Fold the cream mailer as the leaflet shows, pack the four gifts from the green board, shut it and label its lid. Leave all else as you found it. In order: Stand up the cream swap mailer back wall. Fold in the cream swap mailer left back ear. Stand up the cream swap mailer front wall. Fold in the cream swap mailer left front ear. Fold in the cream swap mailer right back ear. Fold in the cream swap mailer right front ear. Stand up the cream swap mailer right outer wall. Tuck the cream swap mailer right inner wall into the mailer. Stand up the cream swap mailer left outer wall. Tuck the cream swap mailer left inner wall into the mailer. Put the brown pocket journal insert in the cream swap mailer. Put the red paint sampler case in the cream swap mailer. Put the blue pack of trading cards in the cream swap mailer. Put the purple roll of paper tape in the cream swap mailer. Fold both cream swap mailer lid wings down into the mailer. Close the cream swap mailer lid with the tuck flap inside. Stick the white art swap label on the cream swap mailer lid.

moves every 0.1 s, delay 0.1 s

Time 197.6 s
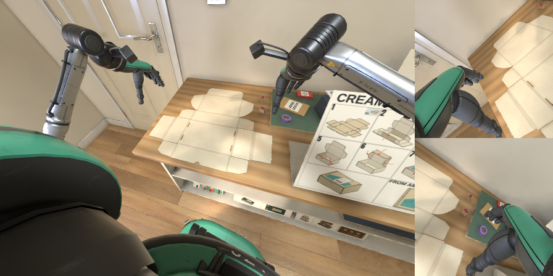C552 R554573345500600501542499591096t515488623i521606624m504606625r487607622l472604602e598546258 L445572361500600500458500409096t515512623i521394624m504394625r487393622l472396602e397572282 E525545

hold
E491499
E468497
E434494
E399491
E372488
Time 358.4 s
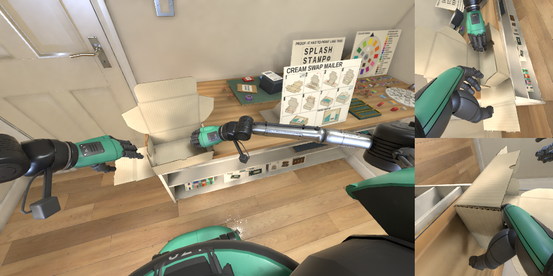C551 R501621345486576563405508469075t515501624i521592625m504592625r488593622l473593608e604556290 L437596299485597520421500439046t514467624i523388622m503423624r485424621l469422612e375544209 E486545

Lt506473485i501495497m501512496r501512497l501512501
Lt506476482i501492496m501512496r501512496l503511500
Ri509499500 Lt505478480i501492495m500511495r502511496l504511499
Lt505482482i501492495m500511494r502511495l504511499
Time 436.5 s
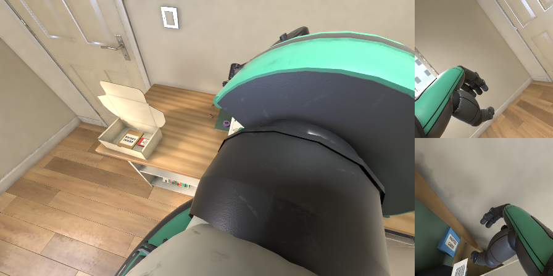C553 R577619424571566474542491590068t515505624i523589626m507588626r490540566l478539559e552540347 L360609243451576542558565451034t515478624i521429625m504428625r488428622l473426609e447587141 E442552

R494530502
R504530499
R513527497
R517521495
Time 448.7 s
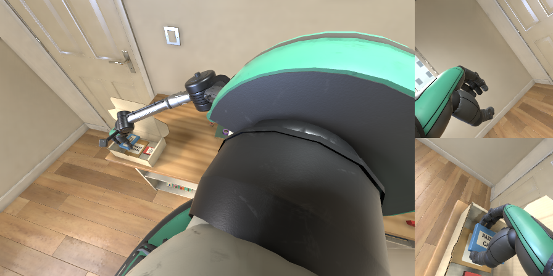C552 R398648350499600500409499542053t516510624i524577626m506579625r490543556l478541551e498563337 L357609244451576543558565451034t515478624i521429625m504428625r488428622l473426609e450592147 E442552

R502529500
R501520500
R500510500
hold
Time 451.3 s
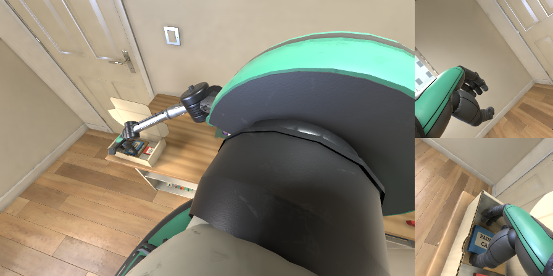C552 R398650349498600501409498542070t516504624i524589625m506589625r490540566l479539559e497565336 L357609244451576543558565451034t515478624i521429625m504428625r488428622l473426609e450592147 E442552

R506453495e519478520
R524461490
R545476485t499500500
R558488482499499499500
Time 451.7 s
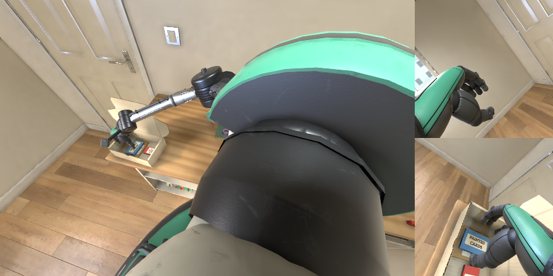C552 R407637346498600502409497542070t516504624i524589625m506589625r490540566l479539559e509558344 L358610244451576543558565451034t515478624i521429625m504428625r488428622l473426609e451592147 E442552

R561491481
R562494481499500498500e551486510
R561493481
R560493480499500498500
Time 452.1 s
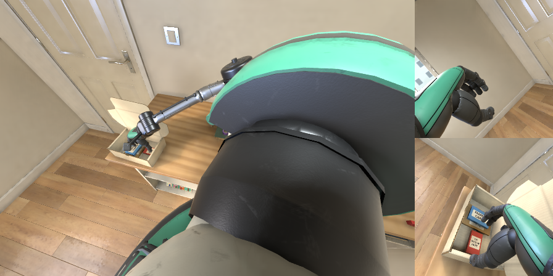C552 R434633338498600501409498542070t515504624i524589625m506589625r490540566l479539559e530552349 L357609244451576543558565451034t515478624i521429625m504428625r488428622l473426609e450592147 E442552

R561493481498501498500
R562490488499506498500
R562485496499513498500
R559480506499521499500
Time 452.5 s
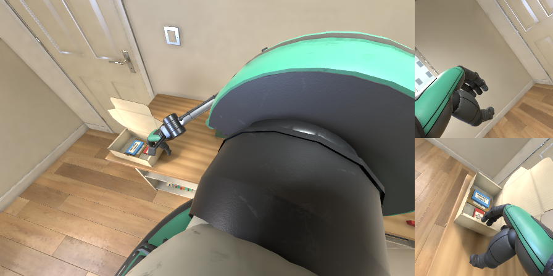C552 R455629334499600500413499550070t515504624i524589625m506589625r490540566l479539559e551545347 L357609244451576543558565451034t515478624i521429625m504428625r488428622l473426609e450592147 E442552

R555476514499528499500
R551476521500533499500
R545479526500535499500
R537484531500536499500
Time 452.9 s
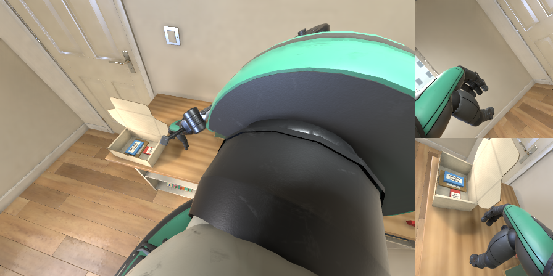C552 R476620341499600500441499581070t515504624i524589625m506589625r490540566l479539559e565534342 L357609244451576543558565451034t515478624i521429625m504428625r488428622l473426609e450592147 E442552

R530489535500536499500
R524492538500536499500
R522493539500536499500
R521493539500536499500
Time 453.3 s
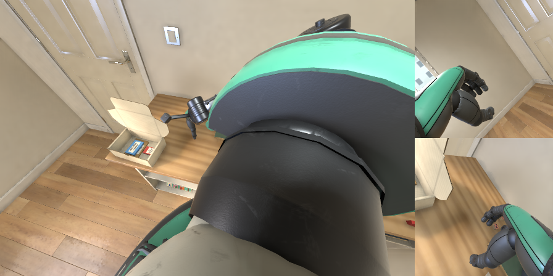C552 R487615357499600500493500600070t515504624i524589625m506589625r490540566l479539559e567531340 L357609244451576543558565451034t515478624i521429625m504428625r488428622l473426609e450592147 E442552

R522494538500536499500
R523496536500536499500
R524499533500536499500
R526502528501536499500
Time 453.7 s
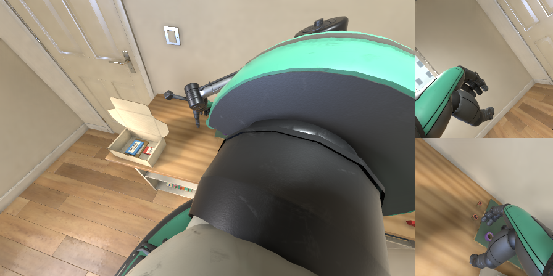C552 R497614371499600499542501591070t515504624i524589625m506589625r490540566l479539559e565532341 L357609244451576543558565451034t515478624i521429625m504428625r488428622l473426609e450592147 E442552

R530506522501535499500
R533512516501535498500
R536516512501535498500
R538519509501535498500
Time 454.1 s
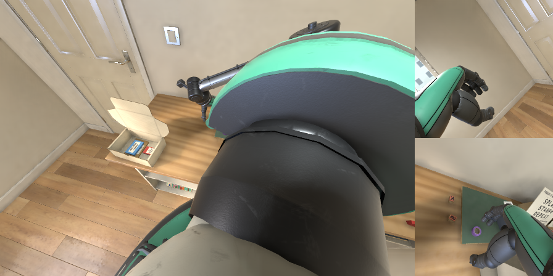C552 R508618377500600500576499565070t515504624i524589625m506589625r490540566l479539559e563534343 L357609244451576543558565451034t515478624i521429625m504428625r488428622l473426609e450592147 E442552

R539520509501535499500
R539523510501533499500
R538526511500529499500
R531526513500518499500
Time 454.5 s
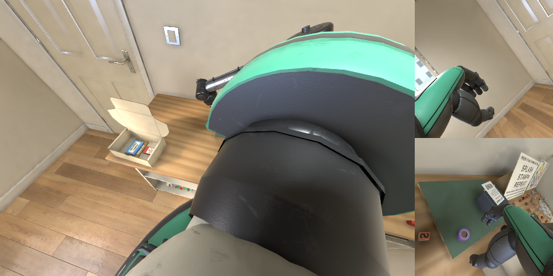C552 R526629382502600500598498520070t515504624i524589625m506589625r490540566l479539559e562535343 L357609244451576543558565451034t515478624i521429625m504428625r488428622l473426609e450592147 E442552

R522524512500508499500
R511515508
hold
hold
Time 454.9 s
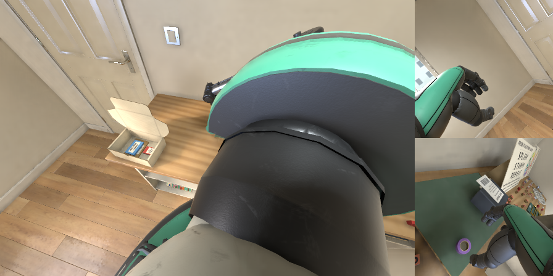C552 R530635385503600500599497517070t515504624i524589625m506589625r490540566l479539559e561537344 L357609244451576543558565451034t515478624i521429625m504428625r488428622l473426609e450592147 E442552

hold
hold
R501513499t500503500i500497500m500497500
R501527498t500505500i500496500m500498500
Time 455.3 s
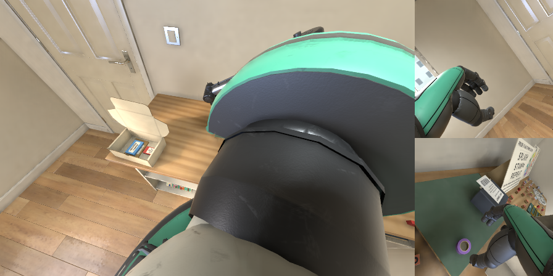C552 R530638385503600500599497517067t515505624i523588625m506588625r490540566l479539559e560538344 L357609244451576543558565451034t515478624i521429625m504428625r488428622l473426609e450592147 E442552

R500535497t500502500i500497500
R500533498t500501500m500499500
R500530499
R500526499
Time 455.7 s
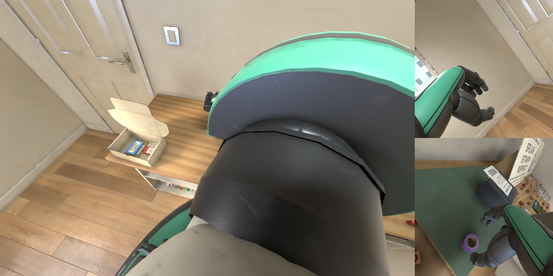C552 R530650384503600500599497517064t515508624i523586625m506587625r490540566l479539559e555545345 L357609244451576543558565451034t515478624i521429625m504428625r488428622l473426609e450592147 E442552

R500520499
R500515500
R500509500
hold
